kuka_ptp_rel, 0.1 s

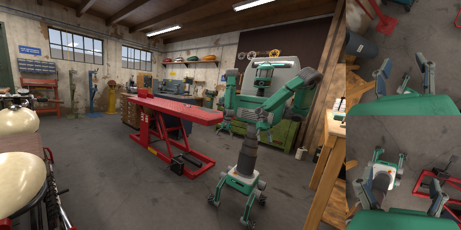R joints 144 -12 23 133 -32 -9 56, 332 -139 271, 4 0 -100, 3 -100 0, 116. L joints 140 5 44 133 -96 -65 149, 414 174 371, 52 36 -77, 57 -82 -1, 57. Torso joints 244. Base. Camera 1528 347 709, -71 -67 -22, -70 71 8

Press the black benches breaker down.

R: PTP_REL {A1 -0.12, A2 0.08, A3 -0.04, A4 -0.14, A5 -0.03, A6 -0.11, A7 -0.06}
L: PTP_REL {A1 -0.08, A2 0.01, A3 -0.06, A4 -0.13, A5 -0.01, A6 0.04, A7 -0.12}
SET_base({forward 19.6, left -0.1, turn_left 0.06})
